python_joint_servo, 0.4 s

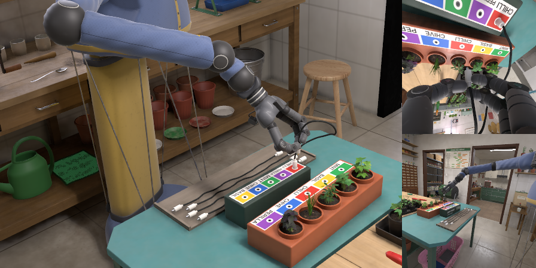R joints 96 64 -112 102 -34 -18 34, 915 -446 1013, 65 13 -75, 0 99 17, 1, tips 0 -15 159, 15 13 161, -15 5 158. Torso joints 794. Base. Camera 1501 -1843 1878, -49 73 -47, 85 52 -7
arm.servo_j([1.670, 1.121, -1.953, 1.774, -0.596, -0.311, 0.590])
arm.gripper.move(0.001)
arm.move_thumb(0.000, -0.015, 0.159)
arm.move_index(0.015, 0.013, 0.161)
arm.move_middle(-0.015, 0.005, 0.158)
torso.move(0.794)
base.move(0.000, 0.000, 0.000)

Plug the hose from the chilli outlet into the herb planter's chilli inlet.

arm.servo_j([1.546, 1.065, -1.978, 1.659, -0.389, -0.301, 0.475])
arm.gripper.move(0.000)
arm.move_thumb(0.000, -0.008, 0.155)
arm.move_index(0.015, 0.006, 0.158)
arm.move_middle(-0.015, 0.004, 0.157)
